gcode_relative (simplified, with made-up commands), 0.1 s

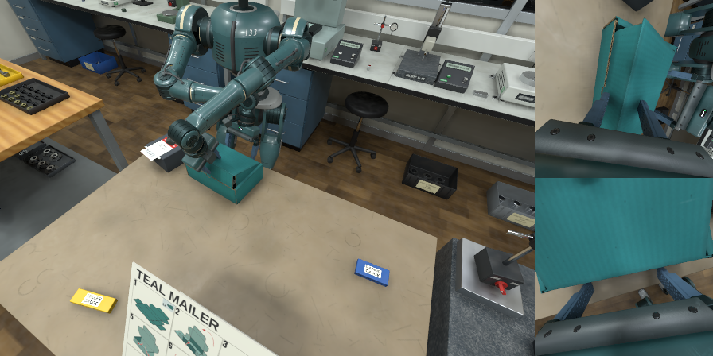R 394 103 59, 32 -10 -94, -30 -95 0, 110. L 533 62 120, -45 5 -89, -85 28 44, 51. Base. Camera 1072 399 719, -65 -17 -74, -29 96 3

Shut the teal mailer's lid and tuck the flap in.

T2 G91 G1 X0.7 Y-0.1 Z-0.5 A-0.4 B-1.3 C0.0 S52.6
